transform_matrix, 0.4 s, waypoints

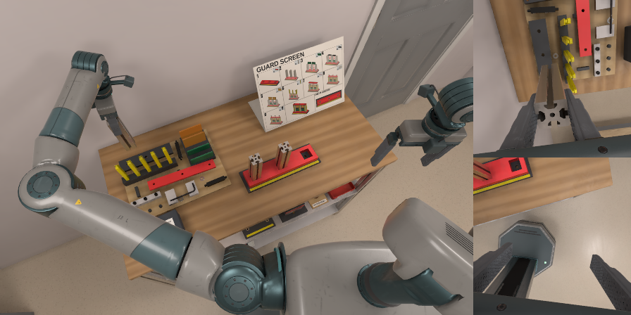R 380 -202 379, 0 0 -100, 0 -100 0, 128. L 556 664 303, -6 14 -99, -91 -41 0, 40. Base. Camera 24 229 1084, 46 3 -89, 1 -100 -3
right matrix: 1.000 -0.003 -0.004 0.380 -0.003 -1.000 0.001 -0.202 -0.004 -0.001 -1.000 0.379; gripper: 0.128
left matrix: 0.402 -0.914 -0.057 0.556 -0.903 -0.406 0.139 0.664 -0.151 -0.005 -0.989 0.303; gripper: 0.040
base: 0.000 0.000 0.000

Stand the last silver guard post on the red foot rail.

left matrix: 0.403 -0.913 -0.059 0.563 -0.904 -0.407 0.133 0.503 -0.146 -0.001 -0.989 0.314; gripper: 0.030
